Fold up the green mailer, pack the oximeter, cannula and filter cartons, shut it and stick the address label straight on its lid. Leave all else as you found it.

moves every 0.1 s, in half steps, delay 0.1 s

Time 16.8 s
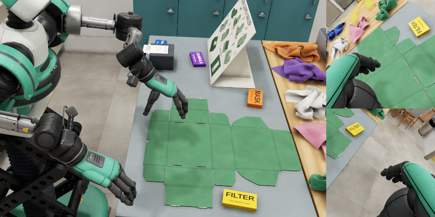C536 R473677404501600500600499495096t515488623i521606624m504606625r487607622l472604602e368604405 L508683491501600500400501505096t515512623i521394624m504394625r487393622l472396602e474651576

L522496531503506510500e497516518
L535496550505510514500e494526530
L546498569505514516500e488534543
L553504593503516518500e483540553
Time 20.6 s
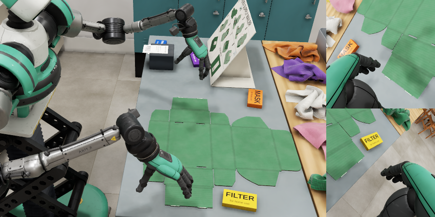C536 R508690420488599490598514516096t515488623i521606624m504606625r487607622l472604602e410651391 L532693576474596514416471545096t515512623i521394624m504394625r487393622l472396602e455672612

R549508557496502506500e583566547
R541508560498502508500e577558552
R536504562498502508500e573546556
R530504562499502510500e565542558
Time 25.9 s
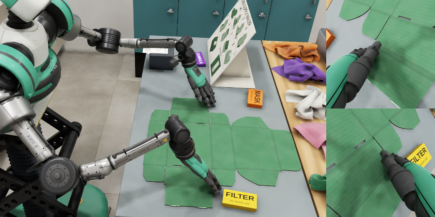C536 R524723453468594488594533512030t555604574i527644597m504653602r483641602l460623585e440685423 L533724574474596514416471546028t556396574i527360601m505347602r482355598l460377585e449683610

L500500500m499500500
R500500500 L500502500
R500502500
R500504500 L500502500
R498504500 L500502500
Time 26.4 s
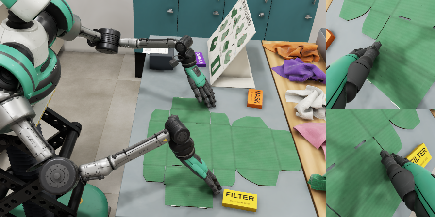C536 R524724453469594488594533512030t555604574i527644597m504653602r483641602l460623585e440685423 L533724574474596514416471546028t556396574i527360601m504347602r482355598l460377585e449683610

L500504500
R500502498m501500500
Lm500500501
R500502500m501499501 Li500497496
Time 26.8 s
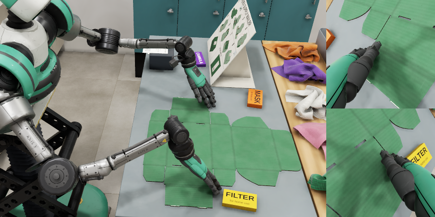C536 R524724453469594488594532512030t555604574i527644597m504654601r483641602l460623585e440685423 L533724574475596514416471546028t556396574i527360601m504346601r482355598l460377585e449683610

Lm500501501
Lm500500501
L498502500
R494504506m501499502 L490504501
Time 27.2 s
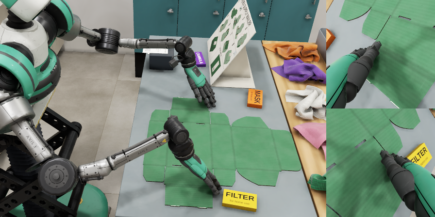C536 R524724453469594488594532512030t555604574i527644597m504654601r483641602l460623586e440685423 L533724574475596514416472546028t556396574i526360601m504346601r482355598l460377585e449683610

R485504513 L478504503m500501502
R475504517 L470504504m500502502
R471504518m503497504 L464502504i501497496m501502502
R463502514 L456502505
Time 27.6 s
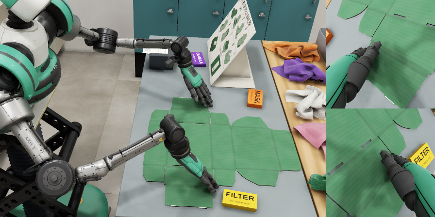C536 R521725456470595488594532512031t555604574i527644597m503656599r483641602l460623586e438686423 L529725575475596513416472546029t556396574i526359600m503344599r482355598l460377585e446684613

R457502511i500497503m503496505r499503496 L450502505502498502500i501497495m501504504
R450504507i500500499m503495506r499504495 L446502505i501497495m501505505
R446504505i500498502m503494506r499503496 L446502505i501497494
R442502505502498504500i500501498 L446502505i501497494m501504505
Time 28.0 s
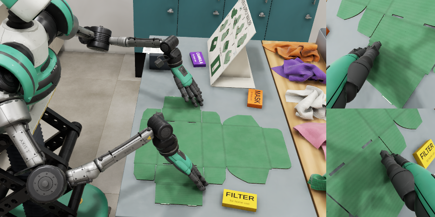C536 R512725457470595488594531512030t555604574i527643598m504655600r483642601l460623585e433688420 L519725576476596514415472545029t556396574i527358599m503346600r482355598l460377585e438685619

R442502505m502495504r500503496 L446504505i500497496m502504505
R444504505i500501499m502496504r500503496 L446502505500500504500
R444504505 L446502505i500498498
R444502505 L446502505m502505506
